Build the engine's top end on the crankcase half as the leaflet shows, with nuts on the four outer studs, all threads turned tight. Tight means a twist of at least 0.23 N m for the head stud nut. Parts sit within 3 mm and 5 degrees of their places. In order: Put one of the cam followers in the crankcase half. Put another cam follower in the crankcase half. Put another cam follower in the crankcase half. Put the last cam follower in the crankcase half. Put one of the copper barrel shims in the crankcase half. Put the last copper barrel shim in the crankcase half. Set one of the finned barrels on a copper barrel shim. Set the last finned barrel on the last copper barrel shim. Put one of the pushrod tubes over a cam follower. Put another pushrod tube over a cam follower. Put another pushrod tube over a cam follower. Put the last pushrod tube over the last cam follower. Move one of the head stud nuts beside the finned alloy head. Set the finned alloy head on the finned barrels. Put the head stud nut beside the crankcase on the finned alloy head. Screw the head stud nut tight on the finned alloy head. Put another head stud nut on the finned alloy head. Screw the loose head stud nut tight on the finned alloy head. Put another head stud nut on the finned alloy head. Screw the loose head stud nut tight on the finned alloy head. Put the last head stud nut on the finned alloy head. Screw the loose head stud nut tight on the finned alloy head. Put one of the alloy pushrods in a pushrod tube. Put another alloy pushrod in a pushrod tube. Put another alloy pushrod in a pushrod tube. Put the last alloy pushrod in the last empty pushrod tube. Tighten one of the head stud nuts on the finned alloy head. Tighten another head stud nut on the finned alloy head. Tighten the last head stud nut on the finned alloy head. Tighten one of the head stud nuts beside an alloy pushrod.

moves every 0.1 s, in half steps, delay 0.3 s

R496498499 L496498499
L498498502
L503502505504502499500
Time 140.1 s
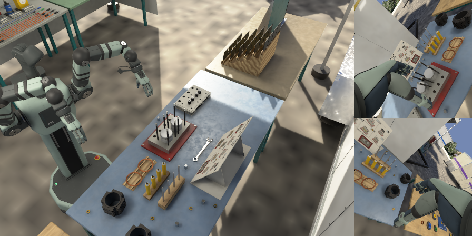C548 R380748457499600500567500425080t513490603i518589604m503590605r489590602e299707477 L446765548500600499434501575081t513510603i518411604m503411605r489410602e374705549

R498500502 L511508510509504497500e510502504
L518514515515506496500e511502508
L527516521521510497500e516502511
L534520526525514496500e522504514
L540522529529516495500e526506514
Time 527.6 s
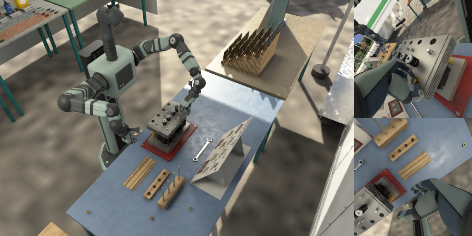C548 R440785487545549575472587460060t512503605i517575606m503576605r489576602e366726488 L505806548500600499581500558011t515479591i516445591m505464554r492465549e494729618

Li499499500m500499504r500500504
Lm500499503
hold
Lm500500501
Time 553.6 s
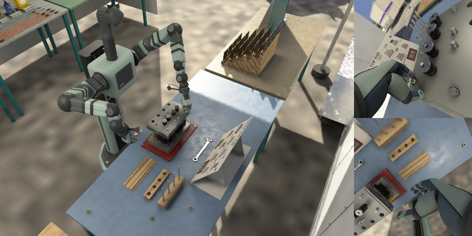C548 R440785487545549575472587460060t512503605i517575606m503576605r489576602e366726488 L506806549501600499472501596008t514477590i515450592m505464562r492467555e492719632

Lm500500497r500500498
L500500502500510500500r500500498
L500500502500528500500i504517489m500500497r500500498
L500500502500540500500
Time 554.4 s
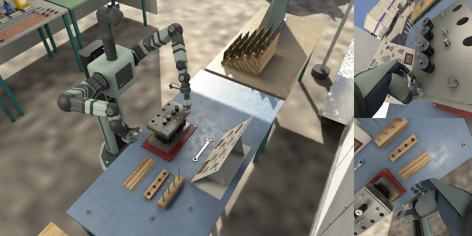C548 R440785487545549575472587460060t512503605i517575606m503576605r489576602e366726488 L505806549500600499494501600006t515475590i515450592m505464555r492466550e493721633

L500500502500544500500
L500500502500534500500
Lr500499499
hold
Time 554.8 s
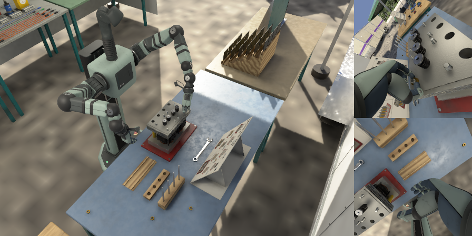C548 R440785487545549575472587460060t512503605i517575606m503576605r489576602e366726488 L505806549500600499526500596006t516475590i515450592m505463553r492465548e494724631

hold
Lt500491496i502509495
Lt501500500i500501500r500501501
Lt500501500i500499500
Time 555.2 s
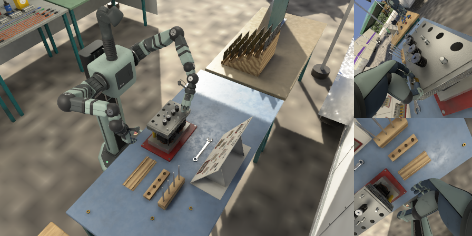C548 R440785487545549575472587460060t512503605i517575606m503576605r489576602e366726488 L505806549500600500536500593007t517475591i515449592m505463553r492465547e495724630

hold
L498500502t499501500i500499500
Lt499502500i500499500
Lt499506501i499494500
Lt498507500i499491500m500501504r500501504
Lt498503500i499491500m500501506r500501505
Li499494499m500501506r500501505
Lt499498500m500500505r500500504
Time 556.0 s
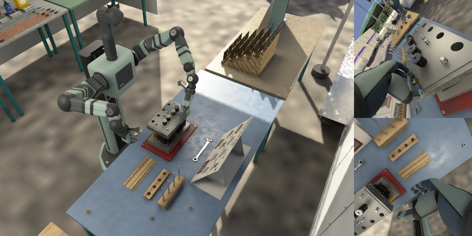C548 R440785487545549575472587460060t512503605i517575606m503576605r489576602e366726488 L505806549500600499536500593015t515481591i514444592m505463554r492465548e495724630

Lt500498500i500499500m500500504r500500503
Li500503501
hold
Li500503500
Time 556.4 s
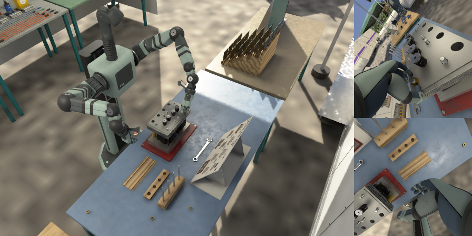C548 R440785487545549575472587460060t512503605i517575606m503576605r489576602e366726488 L505807548500600500536500593017t514481591i514438591m505464561r492466554e495724630

L499500504500478500500i500502500e502502512
L501500504500434500500i500502500
L501498506500404500500
L499498506500396500500
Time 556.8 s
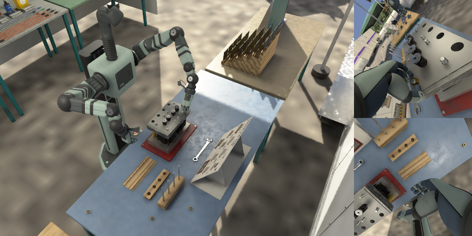C548 R440785487545549575472587460060t512503605i517575606m503576605r489576602e366726488 L505806548500600500530500595014t514480591i514442591m505464562r492466555e495724631

L497500504500396500500
L498500502500396498500i500499500e465474429
L500498500500418498500t500497500i500503500
L500498500498460500500t500495500i500505500
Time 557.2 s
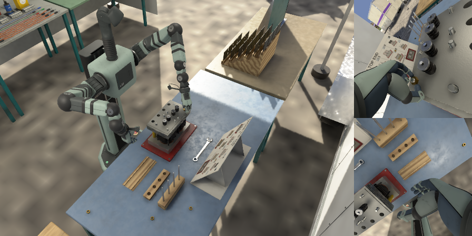C548 R439784487545549575472587460060t512503605i517575606m503576605r489576602e366726488 L505807549499600500455500589014t514480591i514443591m505464562r492466555e490718629

hold
Lt500496500i500505500
Lt500502500i501505500
Li501505500
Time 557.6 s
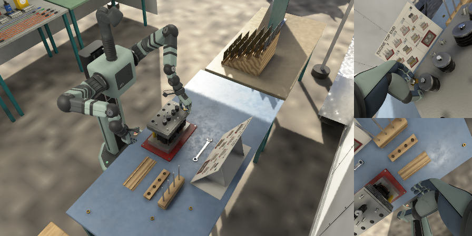C548 R439785486545549575472587460060t512503605i517575606m503576605r489576602e366726488 L505807549500600499426500567008t514476591i515447592m505464562r492466555e486715621

Lt500496497i501506497m500500499
Lt501488494i502511493m500500498r500500498
Lt502483491i503514489m500500497
Lt502484492m500500497r500500497
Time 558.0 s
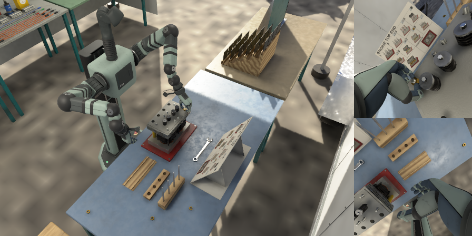C548 R440785487545549575472587460060t512503605i517575606m503576605r489576602e366726488 L506806549500600499426500567007t514477591i515450592m505464562r492466555e486715621

Lt502483492i504517489m500500497
Lm500500497r500500498
L498500502500520500500r500500498
L498500502500554500500m500500497r500500498
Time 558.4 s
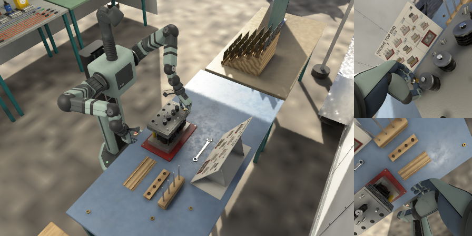C548 R440785487545549575472587460060t512503605i517575606m503576605r489576602e366726488 L506807549500600499426500567005t514475590i515449592m505464558r492466552e486715621

L498500502500578500500
L498500502500586500500m500500498r500499498
L498500502500586500500
L498500500500586498500m500499498r500499498
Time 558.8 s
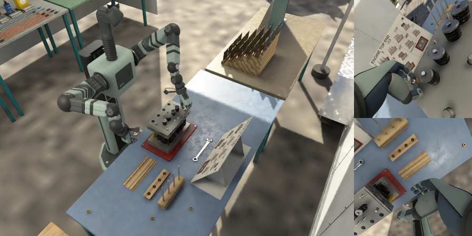C548 R440785487545549575472587460060t512503605i517575606m503576605r489576602e366726488 L506806549500600499453500589005t515475590i515449592m505464555r492466550e490718629

L498500500500586498500
L496500501498586500500
L496500501498586500500
L496502501500586500500m500499500r500499499
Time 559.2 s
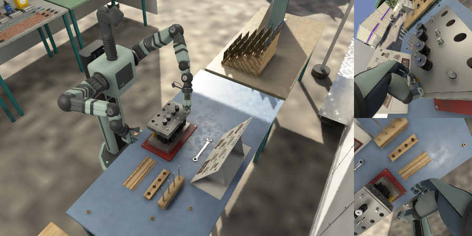C548 R440785487545549575472587460060t512503605i517575606m503576605r489576602e366726488 L506806549500600500517500599006t517475591i515450592m505463553r492465548e494723632

L496500501500566500500
L500500502500530498500t496483490
L502502502500508498500
hold
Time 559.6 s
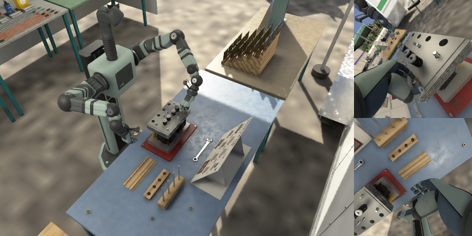C548 R439785487545549575472587460060t512503605i517575606m503576605r489576602e366726488 L505806549500600499570501572007t519475591i515450592m505462553r492464547e495728623

hold
Lt497491496i502510495
Lt500501500i500501500
Li500499500
Lt500501500
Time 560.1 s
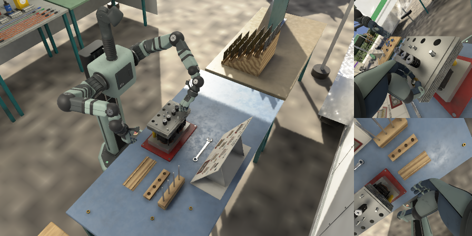C548 R439785487545549575472587460060t512503605i517575606m503576605r489576602e366726488 L505806549500600499573501569007t520475591i515450592m505462553r492464547e495728622

L502500502t500502500i500498500
hold
Lt499506501i499494500
Lt497505500i499491499m500501504r500501504
Lt496503500i499491499m500500505
Lt495500500i499496500m500500505r500500505
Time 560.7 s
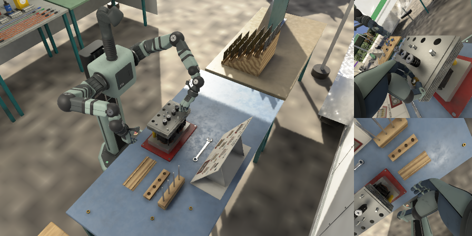C548 R440785487545549575472587460060t512503605i517575606m503576605r489576602e366726488 L505806549500600499572500569011t520478591i515447592m505462553r492464547e495728622

Lt497499500i500501501m500500505r500501505
Lm500501504
Lt499499499i500502500m500501504r500501503
hold
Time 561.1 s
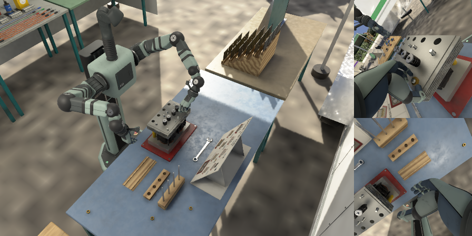C548 R440785487545549575472587460060t512503605i517575606m503576605r489576602e366726488 L505806549500600499572500569017t515481591i514440591m505462559r492465552e495728622

Lt500499500
R491502494496496501500 L500490502
R479510478491490503500 L500472502
R466518462485482504500e514480511 L498456502
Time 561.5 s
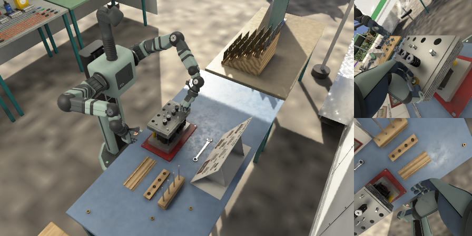C548 R440785487545549575472587460060t512503605i517575606m503576605r489576602e366726488 L505806549500600499572500569015t514480590i514442591m505463562r492466555e495728622

R454526448481476505500e516476513 L497448504
R449528441477472504500 L499444504
R447530440477472506500 L500438502
R447530439477472506500 L500442502
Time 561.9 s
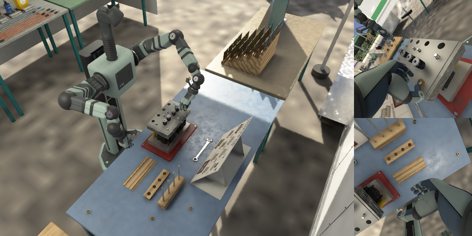C548 R432789478534557575476582448060t512503605i517575606m503576605r489576602e367722490 L505798548501600499572500569015t514480591i514442591m505463563r492466555e493724624

R447530439477472506500 L500454502
R447530440477472506500 L500472502
R447530440475472506500 L497488504
R447530440475472504500
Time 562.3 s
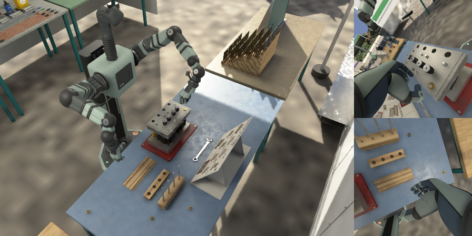C548 R420797464516571569486571431060t512503605i517575606m503576605r489576602e369721490 L505786548501600499572500569015t514480591i514442591m505463563r492466555e490719625

R447530442477472502500
R447530440478472500500
R445530440476472496500
R445530442477472494500
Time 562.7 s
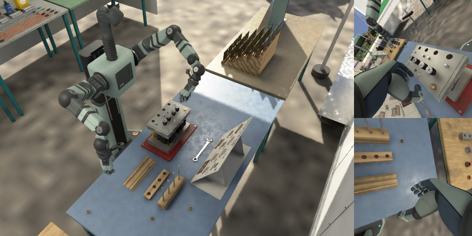C548 R408804449500582557501557418060t512503605i517575606m503576605r489576602e366723489 L505785548501600499572500569015t514480591i514442591m505463563r492466555e490719626

R443530442477472494500
R443530442477472492500e455538492
R445532442477472492500e457544491
R445532442477472492500
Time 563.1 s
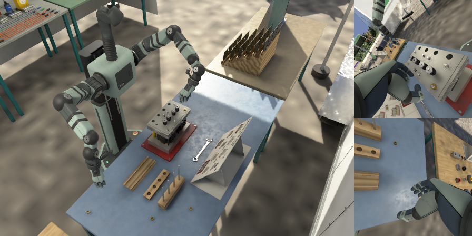C548 R396812435493591541522542412060t512503605i517575606m503576605r489576602e358728488 L505785548501600499572500569015t514480591i514442591m505463563r492466555e490719626

R447532442477472492500
R450538449479472494500
R456546458479472494500
R466554470479474490500e476548496
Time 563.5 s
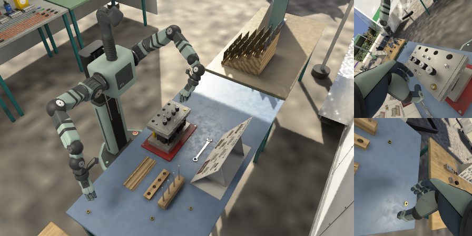C548 R385820420492597523544524413060t512503605i517575606m503576605r489576602e348737487 L505785548501600499572500569015t514480591i514442591m505463563r492466555e490719626

R477560480480474487500e485546495
R483558491484476487500e491546494
R492546499489482492500e495542495
R497528504493490495500e501524496
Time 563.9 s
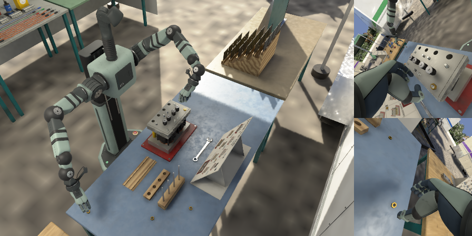C548 R377833412497600507562507422060t512503605i517575606m503576605r489576602e343747486 L505785548501600499572500569015t514480591i514442591m505463563r492466555e490719626

hold
R499498504
hold
hold
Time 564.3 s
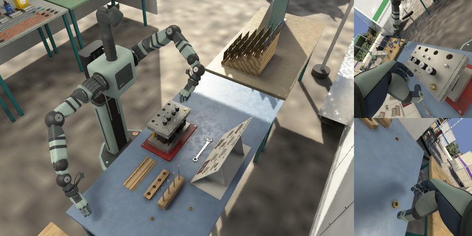C548 R376840411501600501569500428060t512503605i517575606m503576605r489576602e343753485 L505785548501600499572500569015t514480591i514442591m505463563r492466555e490719626

Ri500501500m500499500
Rt500497500i499504500m500489497r500494499
Rt500492500i497509500m500471484r500474491
Rt500489499i496512498m501466469r502460472
Rt500490498m502473466r502466458
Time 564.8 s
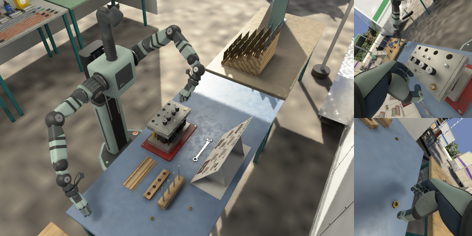C548 R376840411501600501569500427060t512502605i517577606m503573605r489575602e343753485 L505785548501600499572500569015t514480591i514442591m505463563r492466555e490719626

Rm501488476
Ri499503499
Rm500499494r500499494
Rm500500496r500500496
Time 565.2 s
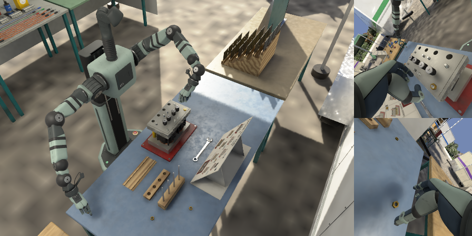C548 R376840411501600501569500427058t512491603i513586605m505537569r491534563e343753485 L505785548501600499572500569015t514480591i514442591m505463563r492466555e490719626

Rr500501497
hold
hold
Rt500502501
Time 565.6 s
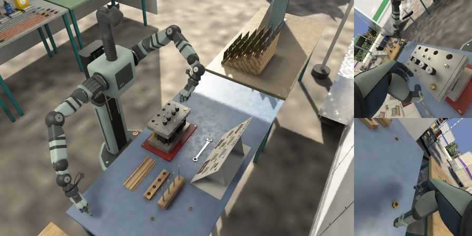C548 R376840411501600501569500427060t512490603i513589604m505536563r491534556e343753485 L505785548501600499572500569015t514480591i514442591m505463563r492466555e490719626

R499500506t501508500i500496501
R499502506t501512496i500493501
R499504504500498500500t500514491i500491498
R499504504t500512488i500490493
R499504504t500511490i500490489
R499502504t501510494i500491489
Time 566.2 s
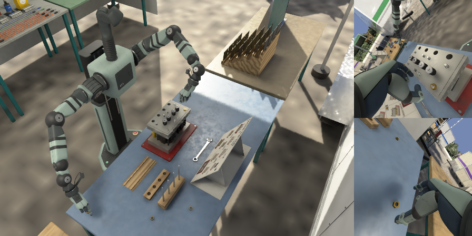C548 R377841411501600501569500428047t513500602i513583605m505536563r491534555e343754485 L505785548501600499572500569015t514480591i514442591m505463563r492466555e490719626

R499502506t500510498i500491493
R499504506t500505499i500491497
R499504504t500503500i501490499
R499502504i501495500
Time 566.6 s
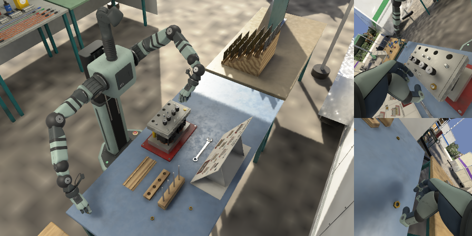C548 R377842411501600501569500428027t514514591i513569593m505536563r491534555e343755485 L505785548501600499572500569015t514480591i514442591m505463563r492466555e490719626

R499502504i500496500
R499502506i500498500
R499502506t500502500
R499502504t500501499i500498499
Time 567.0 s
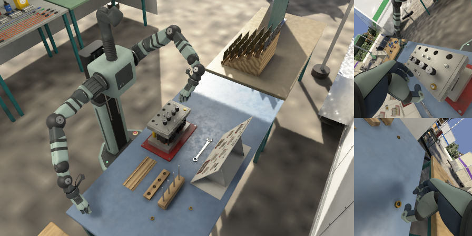C548 R377844411501600501569500428018t514518591i514560592m505536563r491534555e343756484 L505785548501600499572500569015t514480591i514442591m505463563r492466555e490719626

R499502504t500505499i501494498m501500498r500500499
R501500504t500502500i500499500m501500500r501500500
R501500504t500502500i500498500m500500499
R499502506t500499500i499503501m500500501r500500501
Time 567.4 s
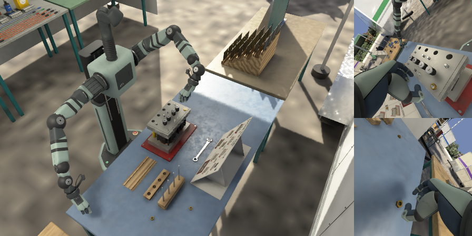C548 R377845411501600501569500428015t514519590i514558591m505536563r491534555e344757484 L505785548501600499572500569015t514480591i514442591m505463563r492466555e490719626

hold
R499500504
R499502504i500501500
R497502504
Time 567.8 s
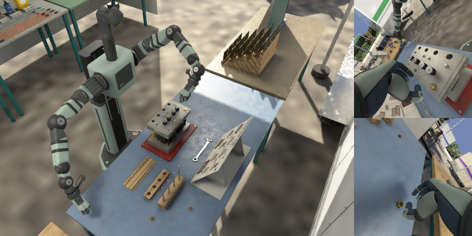C548 R377846411501600501569500428012t514521590i514557591m505536562r492534555e344758484 L505785548501600499572500569015t514480591i514442591m505463563r492466555e490719626

hold
R499498506
hold
hold
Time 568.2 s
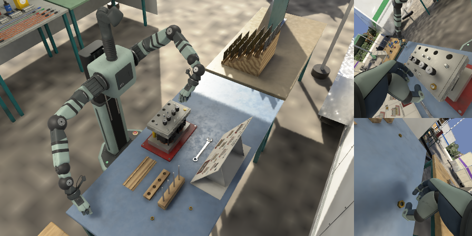C548 R377847411501600501569500428014t514521590i514558591m505536563r492534556e345759484 L505785548501600499572500569015t514480591i514442591m505463563r492466555e490719626

hold
hold
R499494504
hold
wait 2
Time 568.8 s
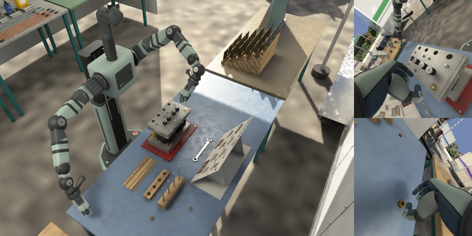C548 R377847411501600501569500428014t514521590i514558591m505536563r492534556e344758484 L505785548501600499572500569015t514480591i514442591m505463563r492466555e490719626

R494506509498504500500
R492516513498510500500
R492522511
R497524508500504500500
R499526506
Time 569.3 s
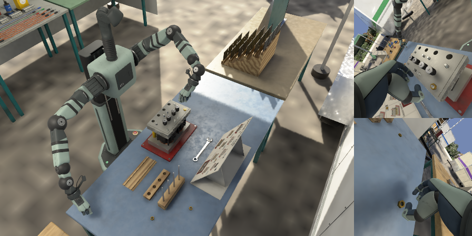C548 R376849411501600500568500426014t514521590i514558591m505536563r492534556e343759484 L505785548501600499572500569015t514480591i514442591m505463563r492466555e490719626

R501522504
R501512504
hold
L499498504
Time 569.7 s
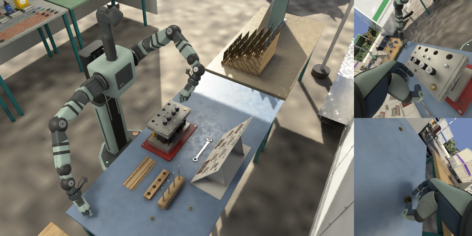C548 R376855412501600501565500424014t514521590i514558591m505536563r492534556e346762483 L505785548501600499572500569015t514480591i514442591m505463563r492466555e490719626

Rt500501500i500498500
Rt501504500i501495500
hold
Rt501504500i501495500
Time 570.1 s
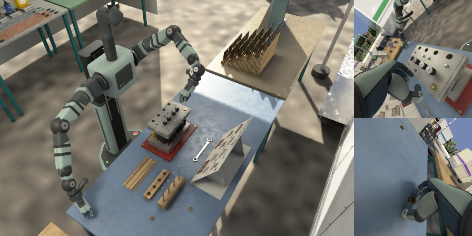C548 R376856412501600500565500424013t514521590i514558591m505536563r492534556e347763483 L505785548501600499572500569015t514480591i514442591m505463563r492466555e490719626

Ri500495500
Ri500495500
Rt500499500i500499499
Rt500503498i501496497m500500498r500500498
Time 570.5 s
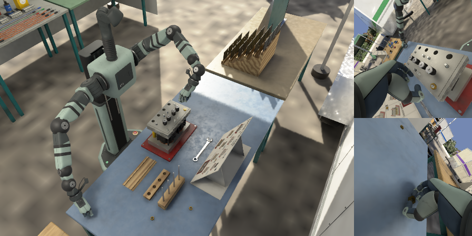C548 R376856412501600500565500424007t515525590i515552592m505536563r492534556e347763483 L505785548501600499572500569015t514480591i514442591m505463563r492466555e490719626

Rt500508496i501493495m500500497
Rr500500497
R499494504t501509497i502491496m500500497
R497486504m500500497r500500498
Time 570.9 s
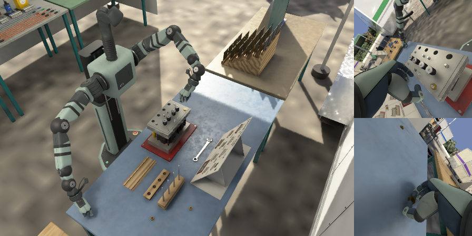C548 R376856412501600500565500424006t515525590i515551591m506536561r492534554e347763483 L505785548501600499572500569015t514480591i514442591m505463563r492466555e490719626

R497478504r500500498
R499474504t501509496m500500497r500500498
R497478504
R499486504m500500497r500500498e489502502
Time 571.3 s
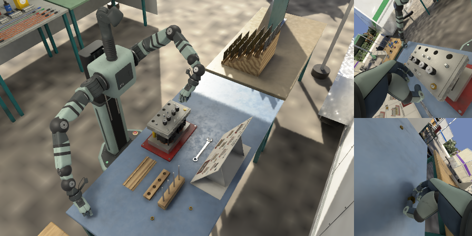C548 R376854412501600500565500424005t515525590i516550591m506536558r492534552e345762484 L505785548501600499572500569015t514480591i514442591m505463563r492466555e490719626

Re493504503
hold
Ri501491495m500501499r500501498
R499492506500498500500
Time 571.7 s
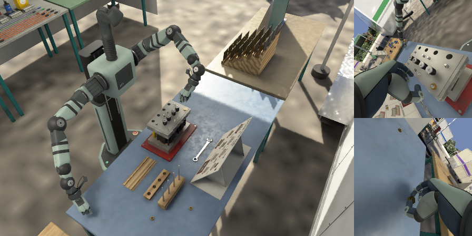C548 R376852412501600500565500424005t515525590i516551592m506536554r492534550e343761485 L505785548501600499572500569015t514480591i514442591m505463563r492466555e490719626

R501474506500492500500e498486502 Le501502494
R506458511500484498500e502472502
R522448524498474500500m500501499r500501499e506454499
R538448541498468500500e512440502
